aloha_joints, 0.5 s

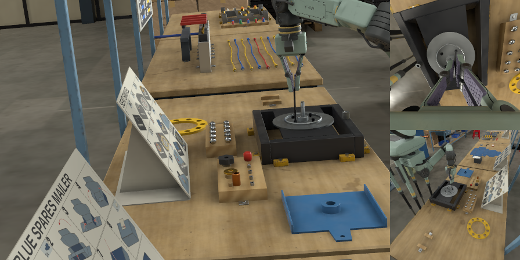R joints -68 114 66 122 55 96 -139, 566 -9 185, -3 0 -100, 98 -21 -3, 4. Torso joints 618. Base. Camera 797 1758 614, 4 -96 -29, -100 -1 -9
[-1.193, 1.991, 1.150, 2.136, 0.962, 1.683, -2.424, 0.03, 0.618, 0.000, 0.000, 0.000]

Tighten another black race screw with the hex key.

[-1.193, 1.988, 1.155, 2.141, 0.967, 1.678, -2.425, 0.00, 0.618, 0.000, 0.000, 0.000]
